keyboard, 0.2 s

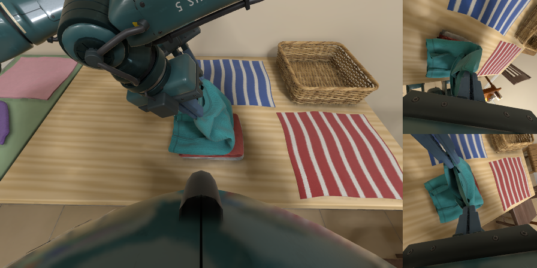R -12 265 265, 47 84 27, 88 -45 -15, 2. L -10 260 373, 52 81 -27, 85 -50 16, 4. Base. Head 0 52. Camera 428, 0 79 62, 100 0 0

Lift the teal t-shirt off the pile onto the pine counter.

R> z3 L> x4
